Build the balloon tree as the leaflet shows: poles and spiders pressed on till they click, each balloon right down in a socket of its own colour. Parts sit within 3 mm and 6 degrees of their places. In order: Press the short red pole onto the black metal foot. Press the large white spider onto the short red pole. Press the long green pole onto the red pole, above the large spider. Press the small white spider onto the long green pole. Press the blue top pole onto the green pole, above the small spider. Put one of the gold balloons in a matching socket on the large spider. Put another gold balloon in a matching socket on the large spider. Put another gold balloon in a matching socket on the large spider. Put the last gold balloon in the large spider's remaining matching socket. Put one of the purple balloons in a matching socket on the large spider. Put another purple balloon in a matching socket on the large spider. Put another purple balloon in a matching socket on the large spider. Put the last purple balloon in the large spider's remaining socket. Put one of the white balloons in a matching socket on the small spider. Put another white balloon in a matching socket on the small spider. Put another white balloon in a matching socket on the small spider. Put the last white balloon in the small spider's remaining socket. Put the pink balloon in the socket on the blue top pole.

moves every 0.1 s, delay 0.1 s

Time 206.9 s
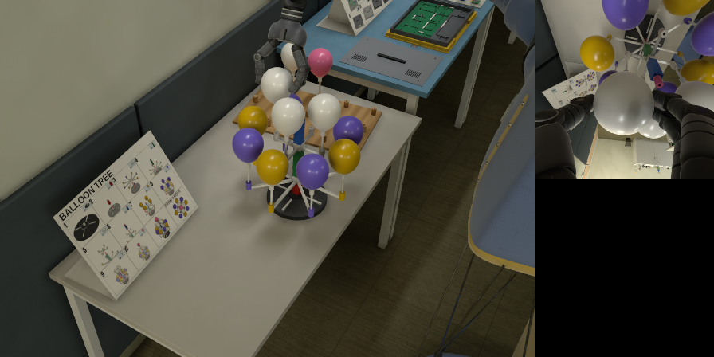C542 R505742628480589459591502460085t500443676i515551678m485551678e629657691

R500504497
R500504498
hold
R501500499
hold
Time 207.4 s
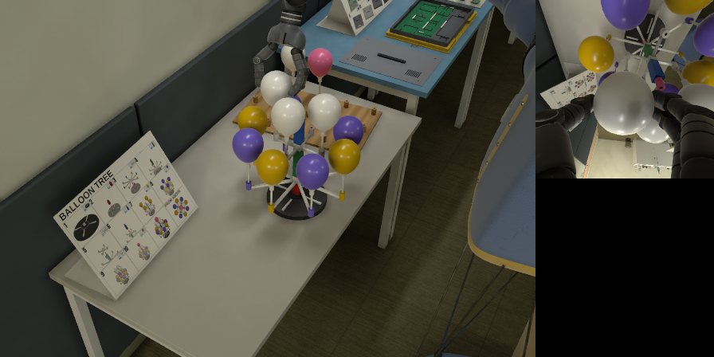C542 R505744628480589459591502460085t500443676i515551678m485551678e629658691

hold
R501503498
R501507498
R501509498
R500508499
